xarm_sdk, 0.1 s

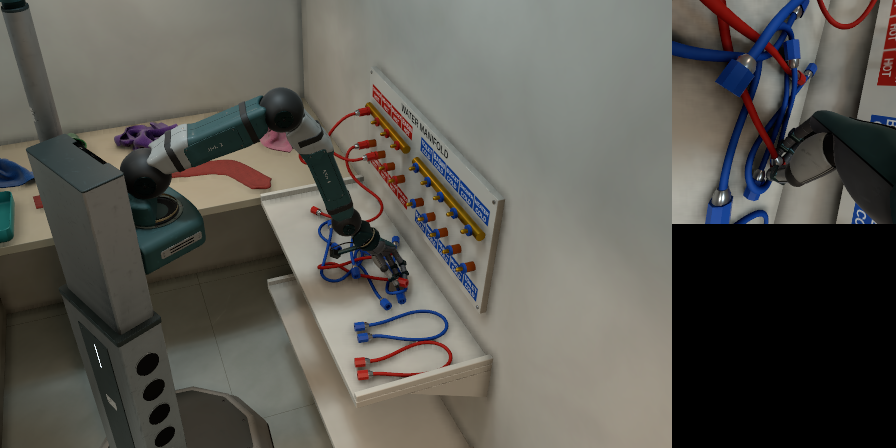R 530 -373 816, -2 -68 -73, 93 25 -26, 15, tips 15 29 126, 22 59 127, 4 60 128. Base. Camera -600 -1247 2046, 58 56 -59, 70 -72 0
arm.set_servo_cartesian([530.4, -373.3, 816.1, -160.3, 38.9, 117.7])
arm.set_gripper_position(137)
arm.move_thumb(15.2, 29.1, 126.2)
arm.move_index(21.7, 59.0, 126.6)
arm.move_middle(3.8, 60.1, 127.5)
base.move(0.0, 0.0, 0.0)

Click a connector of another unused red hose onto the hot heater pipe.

arm.set_servo_cartesian([530.3, -373.7, 816.1, -160.4, 38.9, 117.7])
arm.set_gripper_position(4)
arm.move_thumb(15.2, 60.2, 116.2)
arm.move_index(20.5, 44.8, 121.8)
arm.move_middle(5.0, 46.3, 122.0)
